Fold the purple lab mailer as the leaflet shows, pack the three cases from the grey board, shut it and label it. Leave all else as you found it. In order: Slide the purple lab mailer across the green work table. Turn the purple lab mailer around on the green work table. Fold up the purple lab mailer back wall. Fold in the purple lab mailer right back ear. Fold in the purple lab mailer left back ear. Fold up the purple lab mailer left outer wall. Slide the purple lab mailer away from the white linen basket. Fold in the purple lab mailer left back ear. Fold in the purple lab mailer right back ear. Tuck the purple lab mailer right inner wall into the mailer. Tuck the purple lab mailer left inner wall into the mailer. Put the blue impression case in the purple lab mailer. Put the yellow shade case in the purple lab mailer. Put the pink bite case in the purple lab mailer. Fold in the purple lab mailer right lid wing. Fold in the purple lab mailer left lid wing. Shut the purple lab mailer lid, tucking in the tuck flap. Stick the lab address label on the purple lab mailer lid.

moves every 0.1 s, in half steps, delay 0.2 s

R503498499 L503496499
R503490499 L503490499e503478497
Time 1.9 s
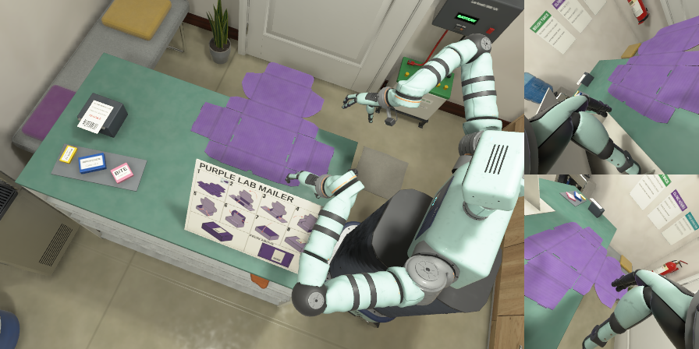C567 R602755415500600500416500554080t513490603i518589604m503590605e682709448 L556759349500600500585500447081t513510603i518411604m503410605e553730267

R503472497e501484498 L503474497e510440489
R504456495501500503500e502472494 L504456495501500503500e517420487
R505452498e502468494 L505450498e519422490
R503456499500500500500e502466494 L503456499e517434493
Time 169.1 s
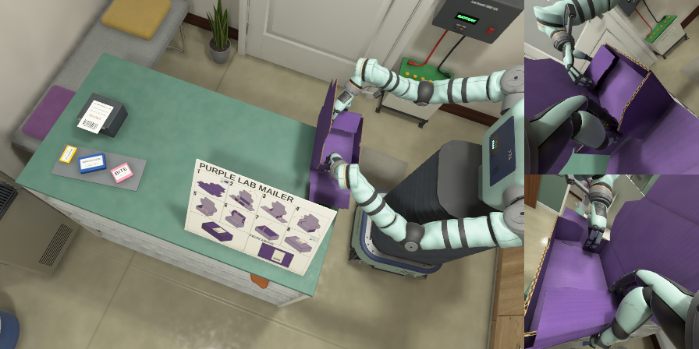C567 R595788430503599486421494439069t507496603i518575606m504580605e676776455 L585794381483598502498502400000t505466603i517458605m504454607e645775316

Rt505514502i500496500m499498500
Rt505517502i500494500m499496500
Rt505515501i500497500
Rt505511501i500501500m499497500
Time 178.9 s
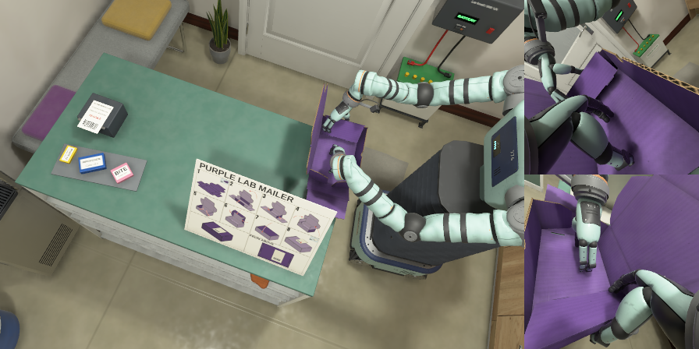C567 R595790422514599492411509455062t508501604i518573605m507580604e673774450 L591799390490599503482501402061t512498604i517424605m503425606e644773324

R517494495498502512500t504500501i500504501m498498501
R522496493500508506500t504494500i500509500m498503500
R524498494501512503500t504498500i500504500m499500500
R522498493504512501500t505493500i500507500m499505500
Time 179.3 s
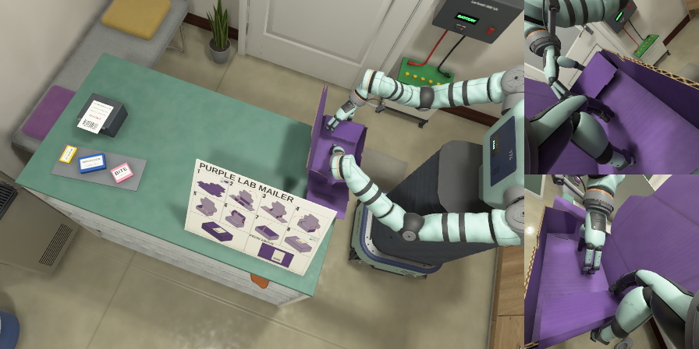C567 R599789422506599490410501456066t509500604i518578606m504580605e678780450 L591799390490599503482501402062t512499604i518425605m503425606e643773324

R519500494504512501500t504496500i500503500m499501500
R519500494502510501500t505491499i500506499m499506500
R519498494504508501500t505495499i500502499m499503500e513508511
R519498494504508499500t505493498i500505499m500506500
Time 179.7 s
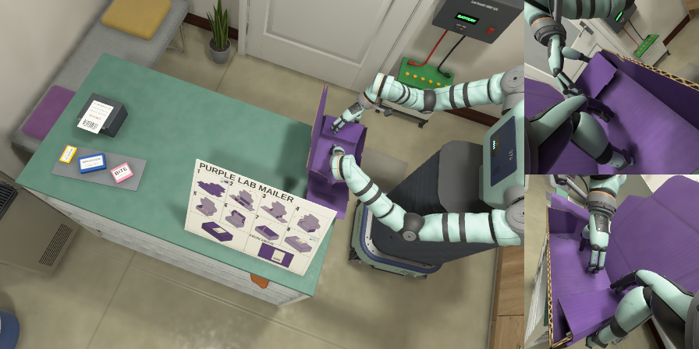C567 R603788421503600492407500463079t511493604i518584605m503586605e682783450 L591799390490599503482501402062t512499604i517425605m503425606e643773324

R519500494504506499500t504495498m500504500
R525500494504498499500m500503500
R531500492505492498500t502499499
R526500488503500497500t502501500m500499501
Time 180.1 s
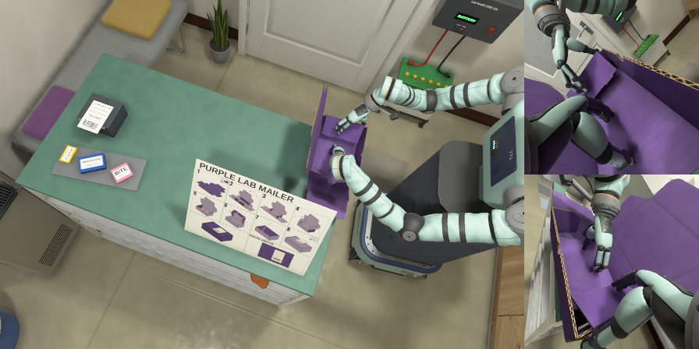C567 R609788420502600496406500466080t515486601i518589604m503593605e685785452 L591799390490599503482501402062t512499604i517425605m503425606e643773324

R517502487501514498500t498503502m500498501
R507502486501524498500t497503502m500497501
R498500487501528498500m500496501e496498492
R493500489501528498500t498502501m500495501e490492503
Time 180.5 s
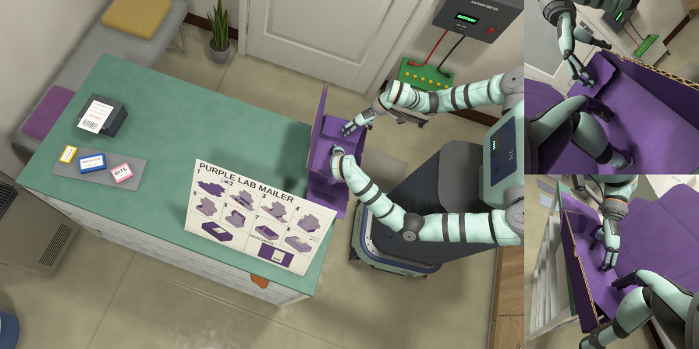C567 R613789417503600497404502474080t515488603i518589604m503594605e687787450 L591799390490599503482501402061t512499604i517425605m503425606e643773324

R493500491501524498500m500495501e490494498
R493500495500514500500m499496500
R496500499m499496500
hold
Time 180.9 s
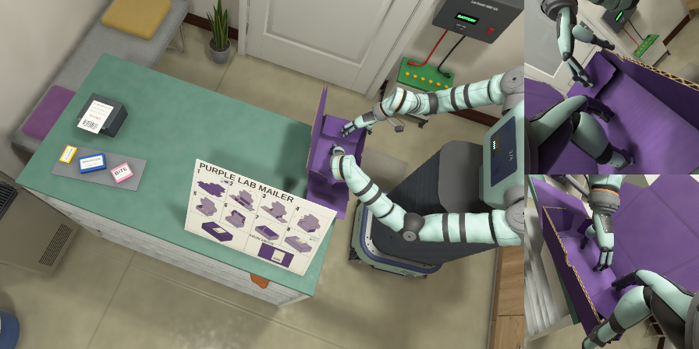C567 R612789415502600497400502490080t513489603i518589604m504590606e686786450 L591799390490599503482501402061t512499604i517424605m503425606e643773324

hold
L496510492501504498500
Rm499498500 L491496490501506498500
Rm498498500 L489478490502506501500
L491456490502506501500
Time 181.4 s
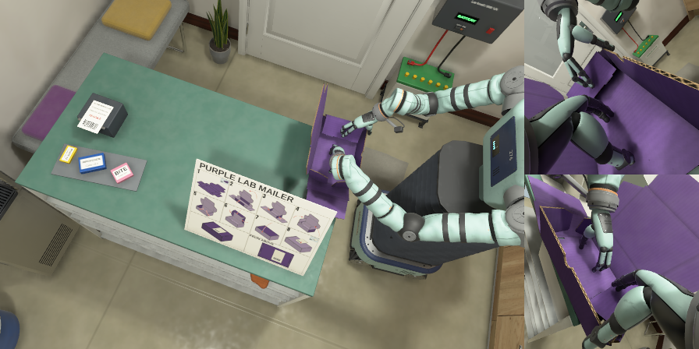C567 R612789415502600497400502490080t513489603i518589604m504589605e686786450 L590799390491600503480501402059t514496604i518424605m503425606e642772324

Rm499500500 L498430489501504503500t500501500i500499500m500499500
L500414483501504503500t500496500i500503500m500503500
L492420463500508506500t500495500m500501499
L482438445498512512500t500486500i499509500m500505499
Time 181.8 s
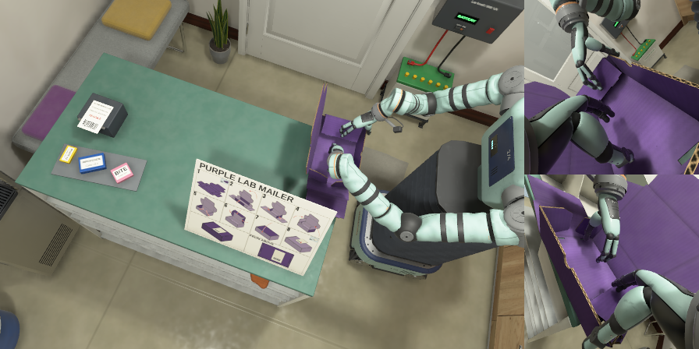C567 R611789415502600497400502490080t513489603i518589604m503589605e686786450 L588788387489599504476501403059t513496604i518425605m503425606e638766321

Rm500500501 L469470433499512515500t500496500i500504500m500504500
L462500435501512515500t500495500i500507500m500507500
L473530456502508511500t500497500i500505500m500511500e509514493
L490550481i500505500m500505500e515524505
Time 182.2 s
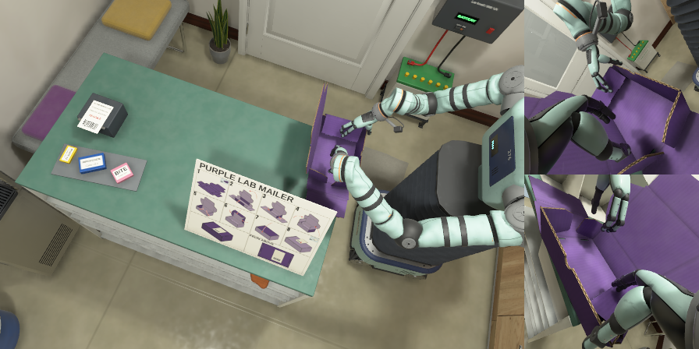C567 R612789415502600497400502490080t513489603i518589604m503589605e686786450 L582778375480598505468498405044t513487604i518432605m503430605e636762313

L499534497t500497500i500505500m500505500e509516505
L502510501t500499500i500502500m500500501
Lt501490499i500507499m500504500
Lt500499500i500501500m500502500
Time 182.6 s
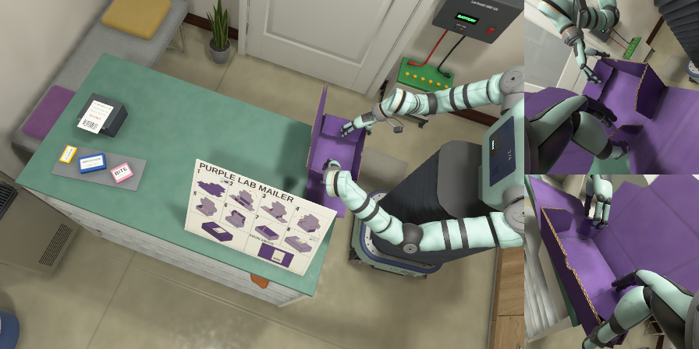C567 R612789415502600497400502490080t513489603i518589604m503589606e686786450 L579786371477597506466498406034t513484604i518438605m503437605e638766314

Rm500500499 Lt500494499i500505499m500503499
Lt499502500i500498500m500501500
Lm500499500
L504496499m500499501
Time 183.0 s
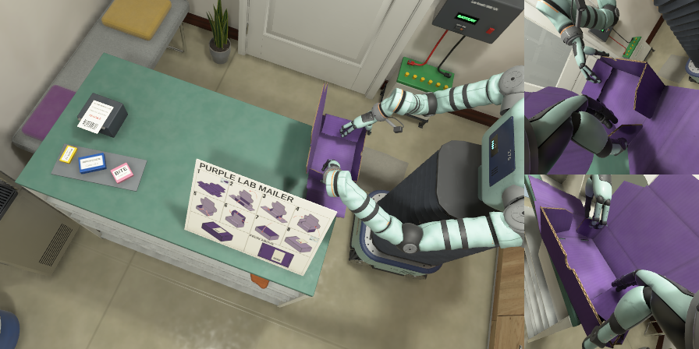C567 R612789415502600497400502490080t513489603i518589604m503590605e686786450 L579786371477597506466498406026t513480604i518442605m503440605e638766314

Lm500499500
hold
hold
L499514504m500501500
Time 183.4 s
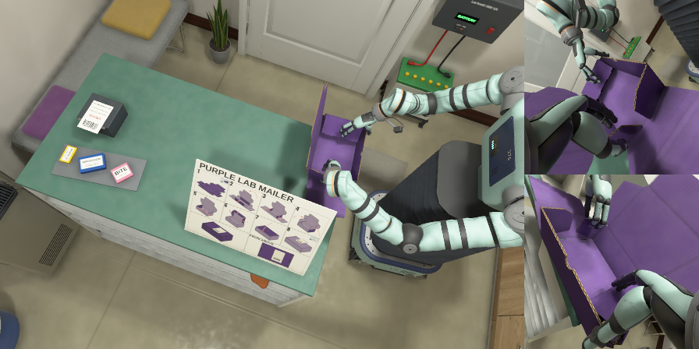C567 R612789415503600497400502490080t513489603i518589604m503590605e686786450 L580786371477597506466498406029t513481604i518440605m503439605e638766313

Rm500499501 L495528507499500502500t501493499i500504499m500503499
L497524508t500499500i500501500m500502500
L500514506t500497500i500503500m500505500
Lt500498501i500502501
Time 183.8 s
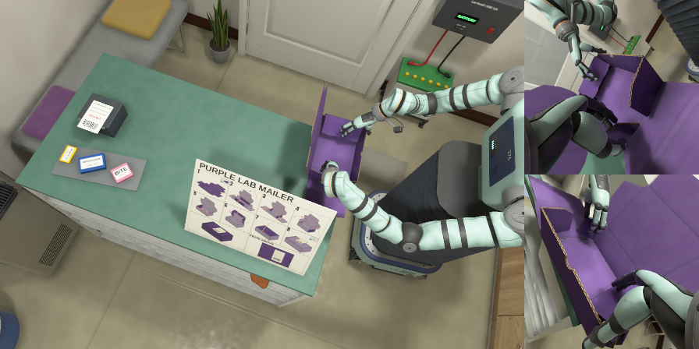C567 R612789415502600497400502490080t513489603i518589604m504590605e686786450 L578791372476597506466497406025t513478604i518441605m503441605e639768315

L504498501i500503501m500504501
L504498501t500497500i500504500m500505500
Lt500496500i500505500m500505500
Lt500496500i500506500m500506500
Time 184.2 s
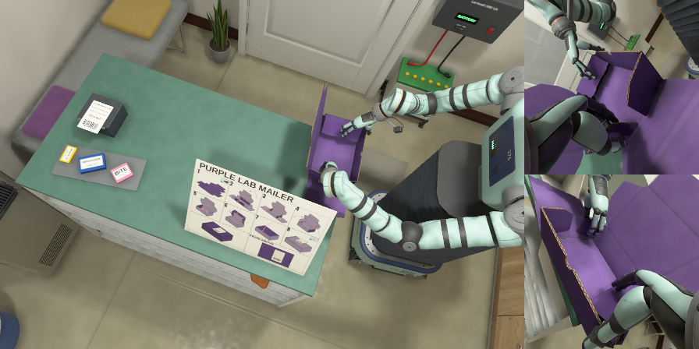C567 R612789415502600497400502490080t513489603i518589604m504590605e686786450 L578791372476597506466497406019t513476605i518444605m503446606e639768315

Lt500496500m500505500
Lt500496500i500505500m500505500
Lt499496500i500506500m500506500
Lt499496500i500506500m500505500
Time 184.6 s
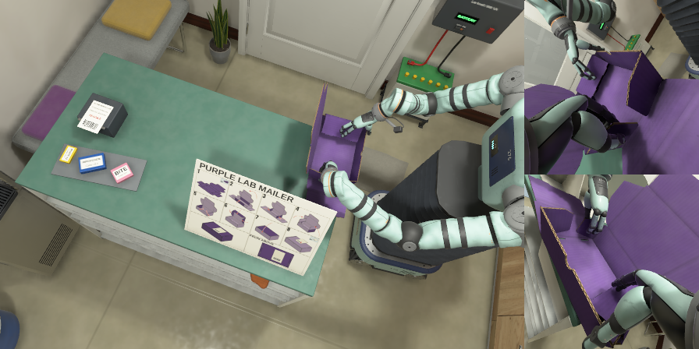C567 R612789415502600497400502490080t513489603i518589604m504590605e686786450 L578791372476597506466497406007t513472605i518451606m503453605e639768316

Lt500495500i500506500m500505500
Lt500496499i500505499m500502499
Rt500501500m499499500 Lt502483493i499511495m500506496
Lt504472485i498517490m501510493
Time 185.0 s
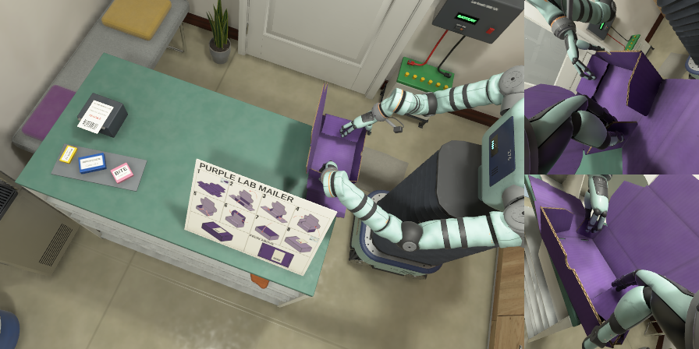C567 R612789415502600497400502490080t513489603i518589604m504590605e686786450 L579791372476597506466497406001t513469605i518456606m503456606e639768316

Lt505467481i498520488m501512493
Rt500499500 Lt505469482i498519488m501512493
Lt504469482i498520488m500513493
L504500499501498504500
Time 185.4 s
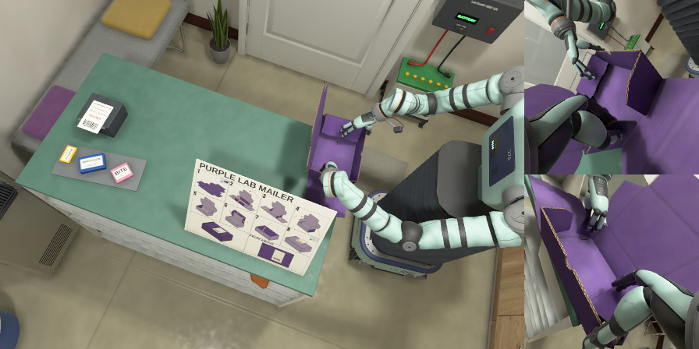C567 R612789415502600497400502490080t513490603i518589604m503589605e686786450 L578792372476597506466497406000t513467604i518458605m504456605e639768316

R502498501 L506502500502498507500
R497498503501502498500 L506502500503500510500
R490498505 L507506498503500510500
R485498505500502500500t500501500 L506508500503500510500
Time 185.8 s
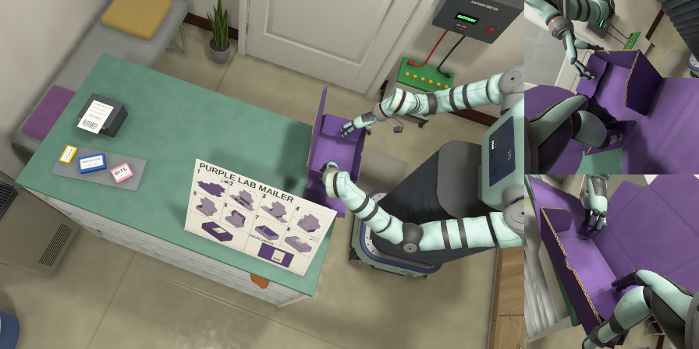C567 R611789415503600497400503491080t513489603i518589604m503589605e686786449 L579792373472596507467497406000t512467604i517458604m504457605e641770314

R483498505500504500500 L506508500502500507500
R488500504m500501500 L504506499501500504500
R493498502 L504504501501500504500
R496498501 L502504501
